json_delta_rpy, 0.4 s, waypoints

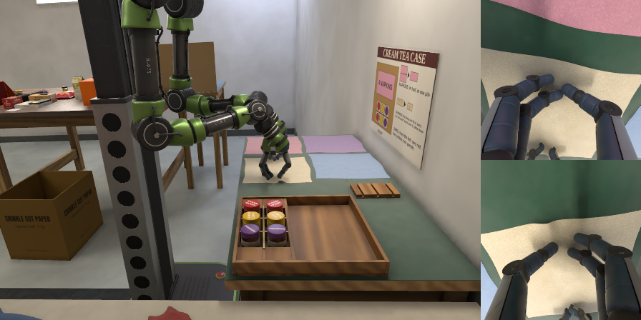R 412 -62 18, 0 0 -100, -100 7 0, 17, tips 0 -12 145, 12 27 147, -12 17 147. L 416 117 16, 0 0 -100, 100 7 0, 3, tips 0 10 141, 12 -18 144, -12 -3 143. Base. Camera 372 -1144 487, -7 93 -35, 100 6 -5

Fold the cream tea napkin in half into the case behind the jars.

{"right": {"position": {"x": 0.7, "y": -0.8, "z": -2.0}, "rotation": {"roll": -0.2, "pitch": -0.1, "yaw": 0.0}, "grip": 0.07, "thumb": {"thumb_x": 0.0, "thumb_y": 7.7, "thumb_z": 0.2}, "index": {"index_x": 0.0, "index_y": 0.5, "index_z": 0.1}, "middle": {"middle_x": 0.0, "middle_y": -1.0, "middle_z": -1.0}}, "left": {"position": {"x": 0.4, "y": -0.1, "z": -0.2}, "thumb": {"thumb_x": 0.0, "thumb_y": 1.1, "thumb_z": 4.2}, "index": {"index_x": 0.0, "index_y": 2.6, "index_z": 2.3}, "middle": {"middle_x": 0.0, "middle_y": 1.0, "middle_z": 3.6}}, "base": {"forward": -0.2, "left": 0.2, "turn_left": 0.0}}
